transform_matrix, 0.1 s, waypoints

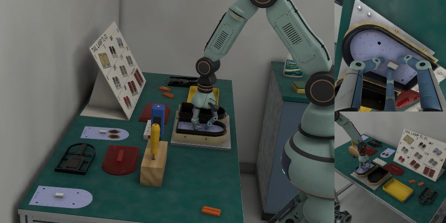R 380 -134 58, 2 -2 -100, 100 2 2, 33, tips 0 -23 146, 23 14 146, -21 12 146. Base. Camera 381 1595 871, 7 -91 -40, -99 -10 6
matrix: -0.021 1.000 0.020 0.380 1.000 0.021 -0.015 -0.134 -0.016 0.020 -1.000 0.058; gripper: 0.033; thumb: 0.000 -0.023 0.146; index: 0.023 0.014 0.146; middle: -0.021 0.012 0.146
base: 0.000 0.000 0.000

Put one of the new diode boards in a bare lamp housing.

matrix: -0.012 1.000 0.009 0.380 1.000 0.013 -0.014 -0.134 -0.015 0.008 -1.000 0.068; gripper: 0.000; thumb: 0.000 -0.007 0.139; index: 0.004 0.002 0.137; middle: -0.001 0.000 0.136
